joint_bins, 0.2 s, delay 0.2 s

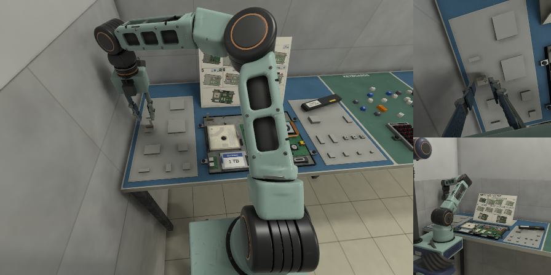R joints 5 53 71 81 -50 81 68, 491 316 935, 0 0 -100, -2 -100 0, 38. Torso joints 270. Base. Head -6 52. Camera -5 127 1399, 61 -6 -79, -10 -99 0

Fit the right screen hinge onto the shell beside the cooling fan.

127 131 125 131 126 123 128 71 128 128 128 128 128 128
